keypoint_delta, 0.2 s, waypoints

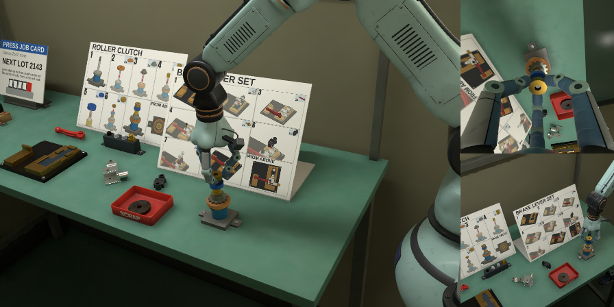R -74 582 904, 0 100 1, -98 0 -19, 24, tips 0 -19 146, 18 10 146, -17 10 146. Base. Camera 714, -3 50 86, 100 7 0

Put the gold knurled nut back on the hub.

R501500500485500485515500517t500510495i487492493m512491493 B500500500
